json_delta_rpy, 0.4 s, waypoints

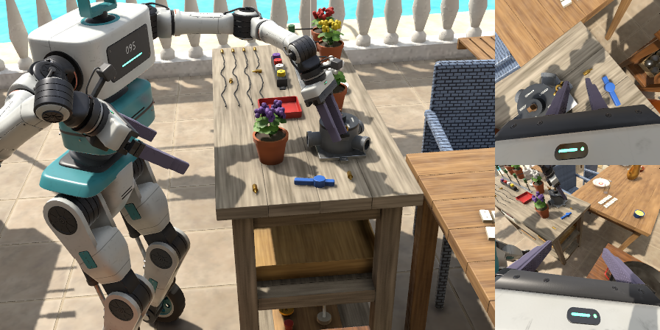R 456 -401 343, 39 64 -66, 81 -58 -9, 128. L 667 185 112, 42 -4 -91, -9 -100 0, 40. Base. Camera 1027 -1329 932, -34 79 -51, 93 36 -5

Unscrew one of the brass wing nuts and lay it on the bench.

{"right": {"position": {"x": 0.4, "y": 0.3, "z": 0.0}}, "left": {"position": {"x": 11.1, "y": 37.0, "z": 0.0}, "rotation": {"roll": 0.2, "pitch": -0.6, "yaw": -0.1}}, "base": {"forward": 0.5, "left": -0.1, "turn_left": 0.0}}
